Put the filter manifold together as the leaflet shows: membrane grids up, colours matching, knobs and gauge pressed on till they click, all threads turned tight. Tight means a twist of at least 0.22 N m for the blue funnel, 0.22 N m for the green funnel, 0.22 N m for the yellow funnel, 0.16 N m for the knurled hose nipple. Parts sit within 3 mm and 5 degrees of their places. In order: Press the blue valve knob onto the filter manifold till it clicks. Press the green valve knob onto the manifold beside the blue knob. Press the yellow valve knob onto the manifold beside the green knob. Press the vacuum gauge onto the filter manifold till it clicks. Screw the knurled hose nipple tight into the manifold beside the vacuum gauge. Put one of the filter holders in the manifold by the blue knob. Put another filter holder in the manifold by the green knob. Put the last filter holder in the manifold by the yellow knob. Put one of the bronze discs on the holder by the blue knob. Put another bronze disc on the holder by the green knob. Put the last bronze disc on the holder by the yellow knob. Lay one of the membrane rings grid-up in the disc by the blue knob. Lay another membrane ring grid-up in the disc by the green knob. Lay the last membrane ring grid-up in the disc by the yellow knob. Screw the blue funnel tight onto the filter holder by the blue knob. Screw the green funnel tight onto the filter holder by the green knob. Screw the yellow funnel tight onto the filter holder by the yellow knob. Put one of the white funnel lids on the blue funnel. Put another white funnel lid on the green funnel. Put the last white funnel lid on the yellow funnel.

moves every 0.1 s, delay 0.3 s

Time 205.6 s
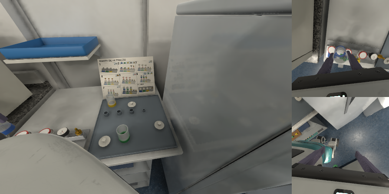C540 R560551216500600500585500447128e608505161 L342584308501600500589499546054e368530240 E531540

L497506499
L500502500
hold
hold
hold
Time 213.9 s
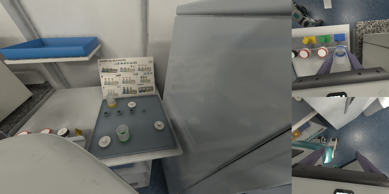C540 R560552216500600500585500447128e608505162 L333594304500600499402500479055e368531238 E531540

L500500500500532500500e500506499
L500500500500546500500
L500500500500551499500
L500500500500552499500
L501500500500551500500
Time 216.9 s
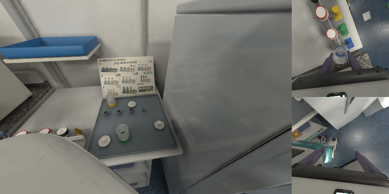C540 R560550216500600500585500447128e608504162 L333593304500600499466500406055e368533239 E531540

L500500500500519500500
L500500500500505500500
hold
hold
L500499500500500500510
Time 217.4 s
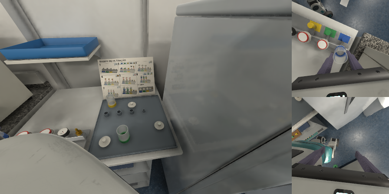C540 R560552216500600500585500447128e608505162 L333594304500600500421500438055e368536238 E531540

hold
hold
L500500500
L500500500500488500500
L500500500500467500500
L500500500500453500500
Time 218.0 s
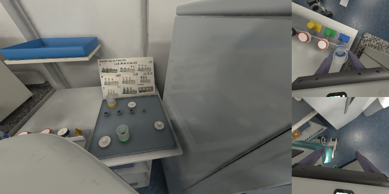C540 R560552216500600500585500447128e608505162 L333594304500600500421500439065e368536238 E531540

L500500500500449500500
L500500500500449500500
L500500500500449501500
L500500500500449501500
L500500500500449500500
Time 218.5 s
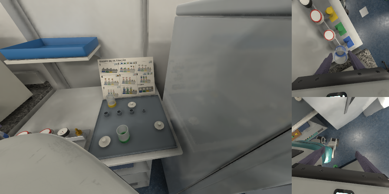C540 R560552216500600500585500447128e608505161 L333594304500600500490500401065e368535238 E531540

L500500500500448500500
L500500500500448500500e500503500
L500500500500449500500
L500500500500449500500
L500500500500449500500
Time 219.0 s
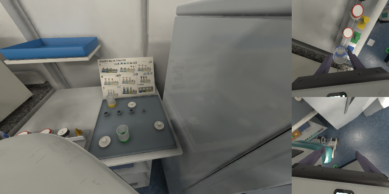C540 R560552216500600500585500447128e608505161 L333594304500600500576500436065e368535238 E531540

L500500500500448500500
L500500500500448500500
L500500500500449500500
L500500500500449500500
L500500500500449500500
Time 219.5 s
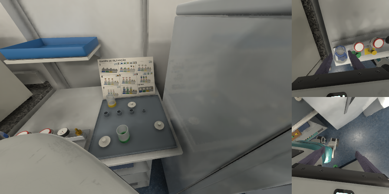C540 R560551216500600500585500447128e608505162 L333594304500600500598500517065e368535238 E531540

L500500500501449500500
L500500500501448500500e500503499
L500500500500448500500
L500500501500449500500
L500500500500449500500
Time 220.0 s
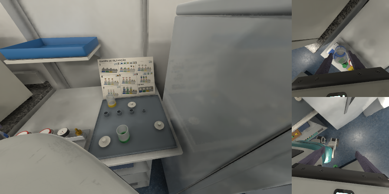C540 R560551216500600500585500447128e608505162 L333594304500600500532500595065e368534238 E531540

L500500500500448500500
L500500500500448500500
L500500500501449500500
L500500500501449500500
L500500499500449500500
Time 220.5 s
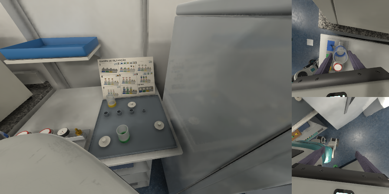C540 R560551216500600500585500447128e608505162 L333594304500600499440500580065e368533239 E531540

L500500500500449500500
L500500500500448500500e500501500
L500500500500460500500
L500500500500481500500
hold
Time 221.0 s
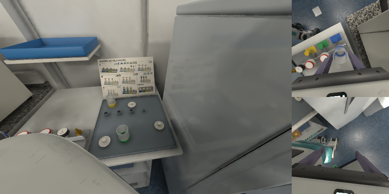C540 R560551216500600500585500447128e608505161 L333594304500600500400500506065e368531238 E531540

hold
L500500500500500500460
L500500500500500500460
L500500500500500500460
hold
L500500500500500500490
L500500500500500500490
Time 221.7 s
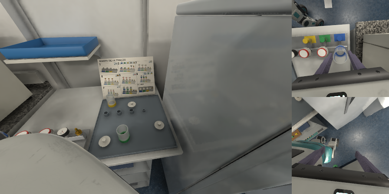C540 R560551216500600500585500447128e608505162 L333593304500600500402500479065e368532238 E531540

L500500500500512500490
L500500500500533500500
L500500500500547500500
L500500500500551500500
L500500500500551500500
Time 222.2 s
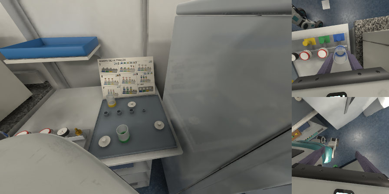C540 R560551216500600500585500447128e608505162 L333593304500600500400500501055e368532238 E531540

L500500500500551500500
L500500500500551500500
L500500500500551500500
L500500500500552500500
L500500500500552500500
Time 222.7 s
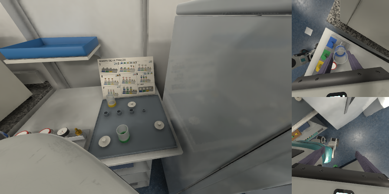C540 R560551216500600500585500447128e608505162 L333593304500600500436500577055e368532238 E531540

L500500500500551500500e499506501
L500500500500551500500
L500500500500552500500
L500500500500552500500
L500500500500551500500
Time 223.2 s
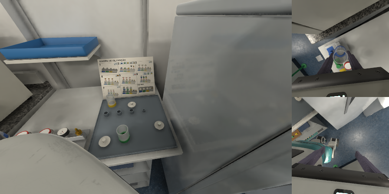C540 R560551216500600500585500447128e608505161 L333594304500600500527500596055e368534238 E531540

L500500500499551500500
L500500500499552500500
L500500500500552500500
L500500500500551500500
L500500500500551500500
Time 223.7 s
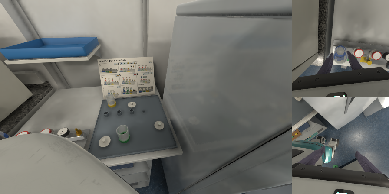C540 R560552216500600500585500447128e608505162 L333594304500600500595500532055e368534238 E531540

L500500500500552500500e500505500
L500500500500552500500
L500500500500551500500
L500500500500551500500
L500500500500551500500
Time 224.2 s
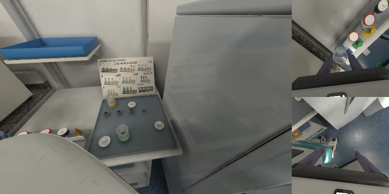C540 R560551216500600500585500447128e608505161 L333594304500600500579500439055e368535238 E531540

L500500500500552500500
L500500500500552500500
L500500500500551500500
L500500500500551500500
L500500500500552500500
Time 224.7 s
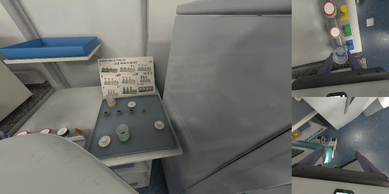C540 R560551216500600500585500447128e608505162 L333594304500600500485500401055e368535238 E531540

L500500500500540500500
L500500500500519500500
hold
hold
L500500500500500500510
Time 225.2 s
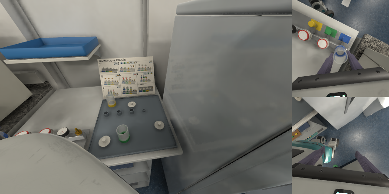C540 R560551216500600500585500447128e608505162 L333594304500600500422500438055e368535238 E531540

hold
hold
hold
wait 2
L500500500500496500500
L500500500500478500500
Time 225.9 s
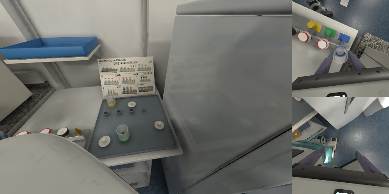C540 R560551216500600500585500447128e608505162 L333594304500600500422500438065e368535238 E531540

L500500500500460500500e500503500
L500500500500451500500
L500500500500449500500
L500500500500448501500
L500500500500448500500
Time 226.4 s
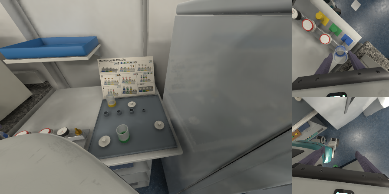C540 R560551216500600500585500447128e608504162 L333593304500600500453500412065e368535238 E531540

L500500500500449500500
L500500500500449500500
L500500500500449500500e500502500
L500500500500448500500
L500500500500448500500
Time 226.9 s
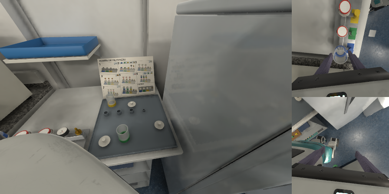C540 R560551216500600500585500447128e608504162 L333593304500600500555500416065e368534238 E531540

L500500500500449500500
L500500500500449500500
L500500500500449500500
L500500500500449500500e500501500
L500500500500448500500
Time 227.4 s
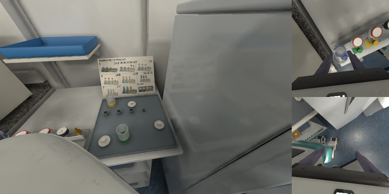C540 R560550216500600500585500447128e608504162 L333593304500600500599500488065e368533238 E531540

L500500500500448500500
L500500500500449500500
L500500500500449500500
L500500500500449500500e500501500
L500500500501449500500
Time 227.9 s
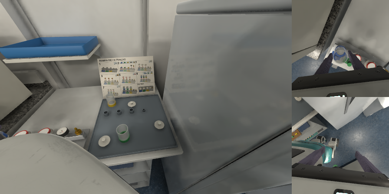C540 R560550216500600500585500447128e608504162 L333593304500600500558500581065e368533238 E531540

L500500500501448500500
L500500500500448500500
L500500500500449500500
L500500500500449500500
L500500500500449500500e500500500
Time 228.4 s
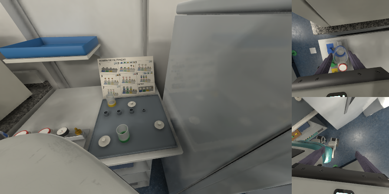C540 R560550216500600500585500447128e608504162 L333593304500600500475500597065e368533238 E531540

L500500500500449500500
L500500500500448500500
L500500500500448500500
L500500500501452500500
L500500500500470500500
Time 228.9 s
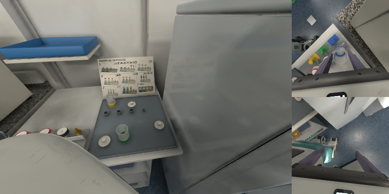C540 R560551216500600500585500447128e608504162 L333593304500600499406500534065e368532238 E531540

hold
L500500500500499500500
L500500500500500500460
L500500500500500500460
L500500500500501500460
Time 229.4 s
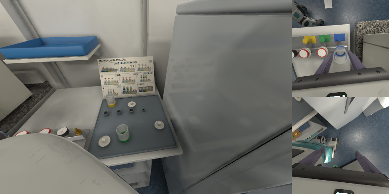C540 R560551216500600500585500447128e608504161 L333593304500600500402500479065e368531238 E531540

hold
L500500500500500500460
L500500500500500500490
L500500500500503500490
L500500500500522500490e500504499
L500500500500541500500
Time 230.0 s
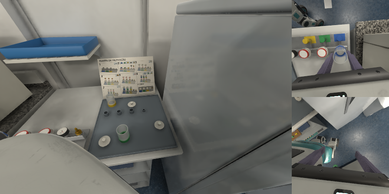C540 R560551216500600500585500447128e608504162 L333593304500600500402500479055e368531238 E531540

L500500500500550500500
L500500500501552500500
L500500500500552500500
L500500500500552500500
L500500500500552500500
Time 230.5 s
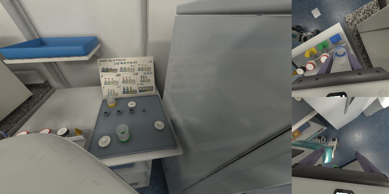C540 R560551216500600500585500447128e608505162 L333594304500600499404500530055e368532238 E531540

L500500500500551500500
L500500500500551499500
L500500500500552499500e499504502
L501500500500552500500
L501500500500552500500
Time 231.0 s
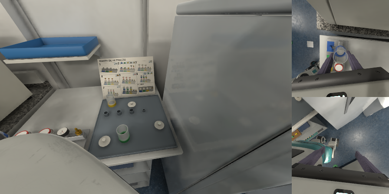C540 R560551216500600500585500447128e608505162 L333594304500600500471500596055e368532238 E531540

L500500500500552500500
L500500500499552499500
L500500500499552500500
L501500500500552500500
L500500500500552500500
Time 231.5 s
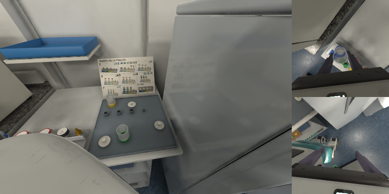C540 R560551216500600500585500447128e608505162 L333594304500600500571500571055e368534238 E531540

L500500500500551500500
L500500500499551500500e500503501
L500500500499552500500
L500500500500552500500
L500500499500550500500
